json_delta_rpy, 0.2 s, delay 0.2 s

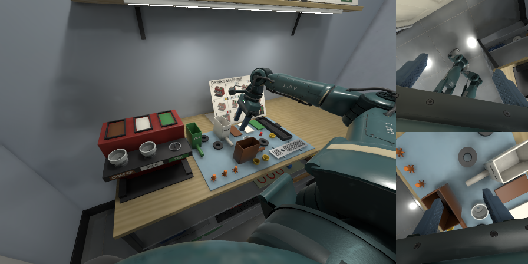R 420 -492 180, 11 17 -98, 88 -48 2, 67. L 340 400 350, 0 -1 -100, 64 -76 1, 110. Base. Head -34 38. Camera 101 -48 529, 65 -44 -62, -56 -83 0

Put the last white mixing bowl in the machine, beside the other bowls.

{"right": {"position": {"x": -4.9, "y": -30.7, "z": -24.4}, "rotation": {"roll": -0.7, "pitch": 0.7, "yaw": 5.7}}}
